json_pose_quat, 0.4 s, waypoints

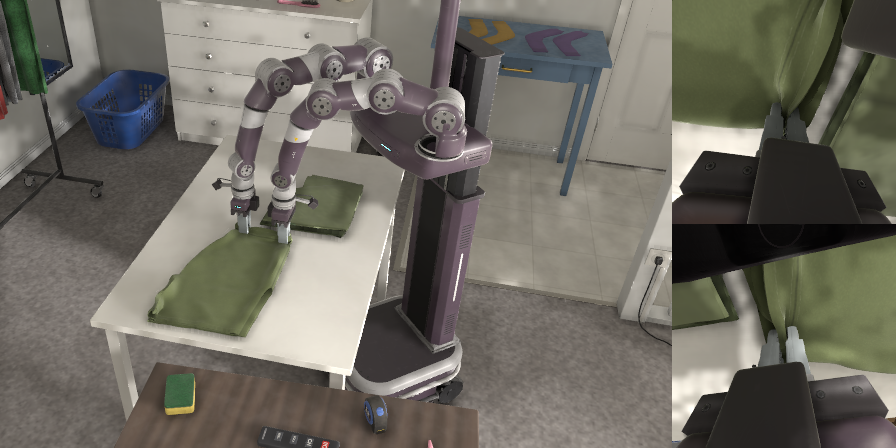R 496 -158 20, 1 0 -100, 64 76 1, 11. L 405 -63 18, 1 0 -100, -64 -77 -1, 9. Base. Camera 1057 1440 1264, -39 -71 -59, -89 46 3
{"right": {"position": [0.496, -0.158, 0.020], "rotation": [0.003, 0.343, 0.939, 0.004], "gripper": 0.011}, "left": {"position": [0.405, -0.063, 0.018], "rotation": [0.001, -0.941, 0.340, -0.003], "gripper": 0.009}, "base": [0.000, 0.000, 0.000]}

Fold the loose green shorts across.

{"right": {"position": [0.509, -0.142, 0.044], "rotation": [0.002, 0.348, 0.937, 0.003], "gripper": 0.006}, "left": {"position": [0.418, -0.047, 0.041], "rotation": [0.000, -0.940, 0.340, -0.004], "gripper": 0.004}}
